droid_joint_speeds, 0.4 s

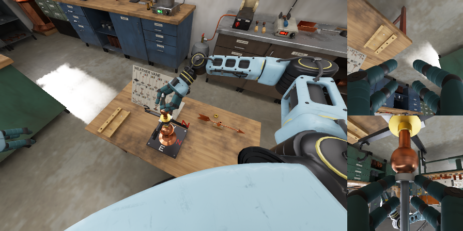R joints 85 57 -97 102 -39 60 8, 423 -82 384, -23 79 -57, -96 -28 -1, 24, tips 19 -20 131, 19 20 131, -19 16 130, -19 -17 130. L joints 105 105 -101 126 77 -67 -66, 433 422 397, 50 0 -87, -1 100 0, 21, tips 19 19 131, 19 -19 131, -19 -19 131, -19 19 131. Torso joints 794. Base. Camera 118 -23 781, 51 -18 -84, -34 -94 0

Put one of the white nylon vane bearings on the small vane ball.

[0.00, 0.00, 0.00, 0.00, 0.00, 0.00, 0.00, 0.66, 0.000, -0.016, 0.000, 0.000, 0.018, 0.000, 0.000, 0.024, 0.004, 0.000, -0.018, 0.003, 0.00, 0.00, 0.00, 0.00, 0.00, 0.00, 0.00, 0.81, 0.000, 0.000, 0.000, 0.000, 0.000, 0.000, 0.000, 0.000, 0.000, 0.000, 0.000, 0.000, 0.000, 0.000, 0.000, 0.000]
